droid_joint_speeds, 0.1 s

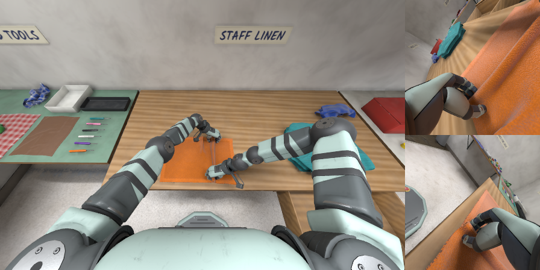R joints 93 30 37 112 5 3 -110, 347 -59 814, 0 0 -100, 2 100 0, 15, tips 13 28 103, 17 54 104, 3 57 104, -10 53 102. L joints 74 -12 31 21 -6 -49 -85, 570 -65 814, 1 0 -100, 2 100 0, 31, tips 12 -17 105, 17 -61 105, 3 -61 105, -11 -59 102. Torso joints 794. Base. Head 0 55. Camera 125 -1 1517, 57 0 -82, 0 -100 0

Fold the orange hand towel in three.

[0.00, 0.00, 0.00, 0.01, 0.00, 0.01, 0.00, 0.69, -0.002, -0.020, 0.004, 0.000, 0.010, 0.002, 0.000, 0.000, 0.000, 0.000, 0.015, 0.000, 0.03, 0.02, 0.00, 0.07, -0.01, 0.03, 0.01, 0.95, 0.010, -0.094, -0.028, 0.000, 0.062, -0.018, 0.000, 0.032, -0.007, 0.000, 0.000, 0.000, 0.000, 0.000, 0.000, 0.00, 0.00, 0.00]
